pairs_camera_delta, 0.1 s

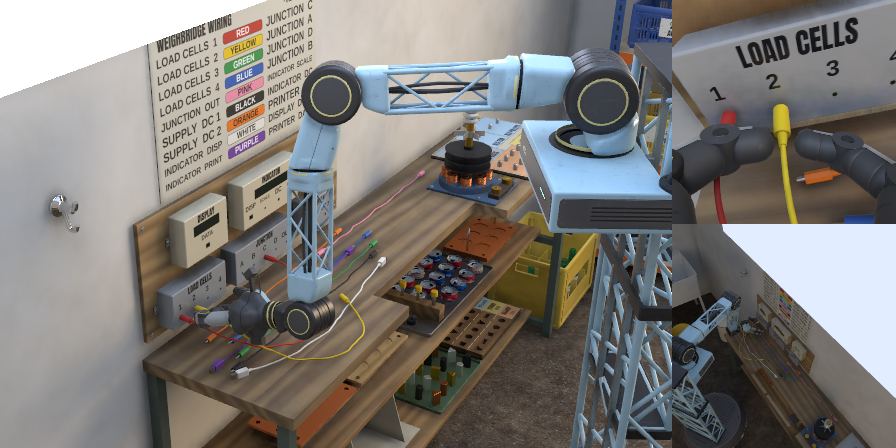R -285 198 2165, -83 3 55, 54 -11 83, 14, tips 0 -19 158, 30 112 167, 0 18 161, -30 110 169. Base. Camera 2041, 1 -89 -45

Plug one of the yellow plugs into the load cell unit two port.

position x=+0 y=+0 z=-1 rotation rx=+0.1 ry=+0.0 rz=-0.1 grip=+1 thumb thumb_x=+0 thumb_y=-1 thumb_z=+0 index index_x=+0 index_y=+11 index_z=-9 middle middle_x=+0 middle_y=+0 middle_z=+0 ring ring_x=+0 ring_y=+12 ring_z=-9 | base forward=+0 left=+0 turn_left=+0.0
